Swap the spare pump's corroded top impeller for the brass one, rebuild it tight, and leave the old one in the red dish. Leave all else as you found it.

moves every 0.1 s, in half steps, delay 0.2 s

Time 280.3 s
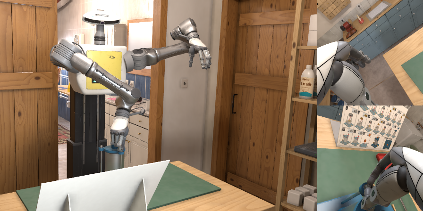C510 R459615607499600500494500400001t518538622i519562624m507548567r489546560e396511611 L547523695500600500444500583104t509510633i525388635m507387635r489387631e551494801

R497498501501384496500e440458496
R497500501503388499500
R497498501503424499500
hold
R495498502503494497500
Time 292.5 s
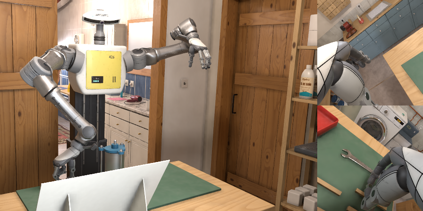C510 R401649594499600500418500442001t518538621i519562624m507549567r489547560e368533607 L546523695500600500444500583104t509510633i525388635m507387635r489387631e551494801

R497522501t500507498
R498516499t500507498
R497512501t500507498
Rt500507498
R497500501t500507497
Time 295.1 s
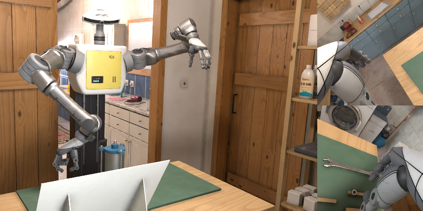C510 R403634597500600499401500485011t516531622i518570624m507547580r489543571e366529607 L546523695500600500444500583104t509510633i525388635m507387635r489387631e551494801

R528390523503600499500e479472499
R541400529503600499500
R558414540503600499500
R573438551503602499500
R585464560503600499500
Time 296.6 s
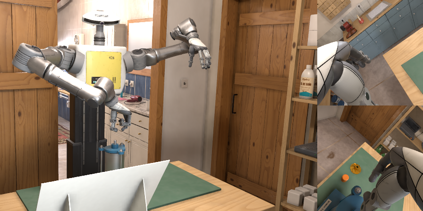C510 R455599631498600499574502567011t516531622i518570624m507547580r489543571e360518607 L546523695500600500444500583104t509510633i525388635m507387635r489387631e551495801

hold
hold
hold
R497516501500496500500i500499499
R497534501500490500500t500503499i500496498r500500499
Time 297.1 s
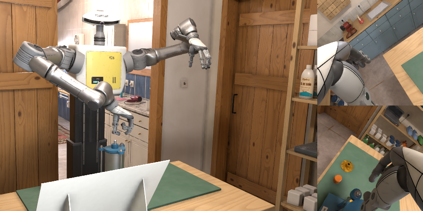C510 R458604633500600500587500549011t516531622i518570624m507547580r489543571e361517607 L546523695500600500444500583104t509510633i525388635m507387635r489387631e551495801

R496544501500488500500t500501500i500498500r500501500
R497540501500488500500t500501500i500499500r500501500
R497530501t500504499i500497499m500500499r500500499
R497520501t500501500i500499500m500500501r500499500
R497512503t500503499i500497499m499500500r500499499
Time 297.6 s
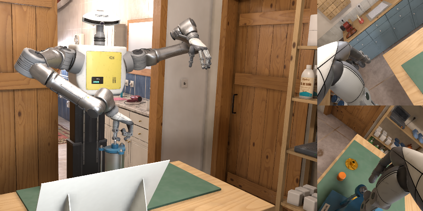C510 R458612633500600500583500555009t517532622i518568623m507547580r489544571e362525607 L546523695500600500444500583104t509510633i525388635m507387635r489387631e551495801

R497510503t500499501i500502501m499500501r500500501
Ri500501501
hold
hold
hold
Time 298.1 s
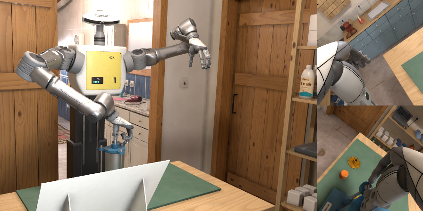C510 R458615633500600500583500556007t517534622i519568623m506547580r489543571e363528607 L546523695500600500444500583104t509510633i525388635m507387635r489387631e551495801

Rt500502500i500498500
Rt501505500i500495500
Ri500495500
Rt501505500i501494500
Rt500501500i501494500
Rt500504499i500496498
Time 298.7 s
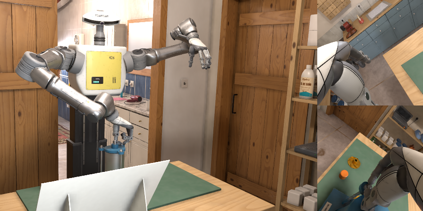C510 R458615633500600500583500556002t517538623i519564624m506546580r489544571e363527607 L546523695500600500444500583104t509510633i525388635m507387635r489387631e551495801

R497500501t501511496i502489494m500501498r500500497
Rt502519492i503483490m501500496
Rt502520491i503482489r500500497
Rt502520492i503482490m500500497r500500497
Rt502520492m500500497r500500497
Rt502519492m500500497r500500497
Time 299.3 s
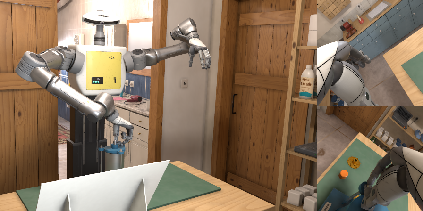C510 R458615633500600500583500556000t518540622i522562623m507547576r489544568e363527607 L546523695500600500444500583104t509510633i525388635m507387635r489387631e551495801

Rt502519491m500500497r500500497
Rt502519491m500500497r500501497
R497500501500496500500t503519491m500500497r500501497
R497500501500490500500t503519491m500500497r500501497
R497500501501474498500
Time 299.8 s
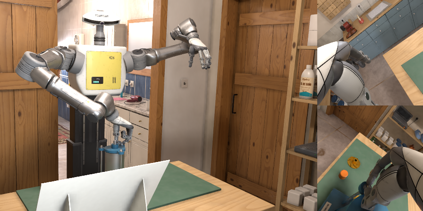C510 R458615633500600500583500556000t518540622i521562623m507547571r489544563e363527607 L546523695500600500444500583104t509510633i525388635m507387635r489387631e551495801

R497500501500458500500t503519491m500501498r500501499
R497500501500442500500
R497500501500428500500t503519491m500502499r500502499
R497502503500410500500
R499502504498398499500
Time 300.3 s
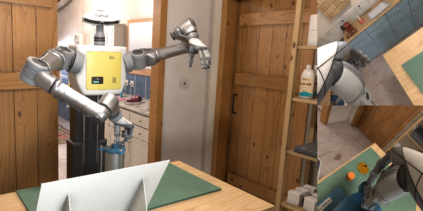C510 R458615633500600500558500581000t518540622i521562624m507548568r489546561e366532607 L546523695500600500444500583104t509510633i525388635m507387635r489387631e551495801

R499502504498392499500
R499502504499390502500
R497502503499390502500
R497502503497390501500
R497502503498390499500e591474530
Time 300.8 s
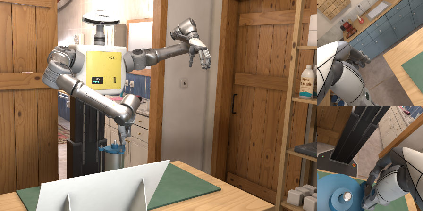C510 R458615633500600501470499595000t518540622i521562624m507549568r489547560e388535610 L546523695500600500444500583104t509510633i525388635m507387635r489387631e551495801

R497502503497390501500
R495502502497390501500
R495500502497388501500
R495502502498390499500
R496502501500390500500
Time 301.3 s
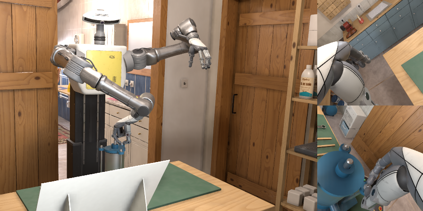C510 R458615634500600500404500528000t518540622i521562624m507549568r489547560e409528616 L546523695500600500444500583104t509510633i525388635m507387635r489387631e551494801

R496502501500390500500
R496502501498388499500
R496502499498388499500
R496502499500390500500
R496502499500390500500e492446499
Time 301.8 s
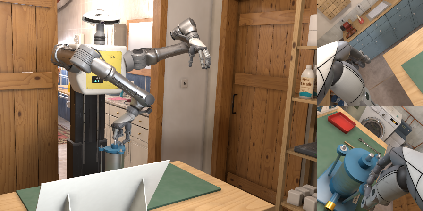C510 R457615634501600500424500434000t518540622i521562624m507549568r489547560e416517619 L546523695500600500444500583104t509510633i525388635m507387635r489387631e551494801

R496502499500390500500
R498502499500390500500
R499502497500390500500
R499502497500390500500t505520491
R498502499500390500500e453454490
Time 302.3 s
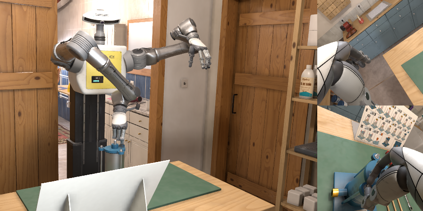C510 R457615633500600500513500401000t518540622i521562624m507549568r489547560e412503619 L546523695500600500444500583104t509510633i525388635m507387635r489387631e551494801

R498502499500390500500t505520492e435466481
R498502499502398501500t505520492e414492472
R497502501501434498500t506520491e434508477
R497502501501472498500t506520491
Rt506520491
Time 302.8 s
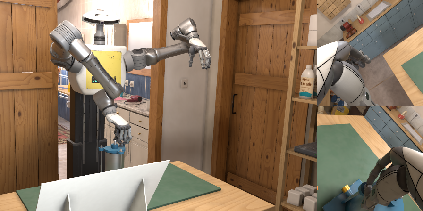C510 R457615633499600500588500452000t518540622i521562624m507549568r489547560e396494614 L546523695500600500444500583104t509510633i525388635m507387635r489387631e551494801

Rt506520491
R497498501500500500500t506520491
Rt506520491
Rt506520491
Rt506520491
